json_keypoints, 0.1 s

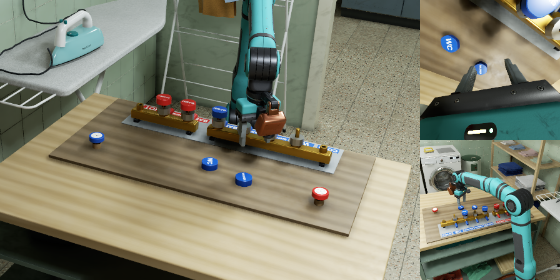R 674 333 116, -1 0 -100, -77 63 1, 63. Base. Camera 2171 1005 1004, -77 -42 -48, -50 86 6
{"arm": {"points": [675.3, 333.5, 235.7, 706.3, 306.9, 115.4, 641.8, 359.8, 116.0]}, "base": [0.0, 0.0, 0.000]}

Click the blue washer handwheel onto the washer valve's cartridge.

{"arm": {"points": [720.2, 338.0, 208.4, 751.9, 310.7, 88.4, 688.8, 365.2, 88.3]}, "base": [-0.1, 0.1, 0.000]}
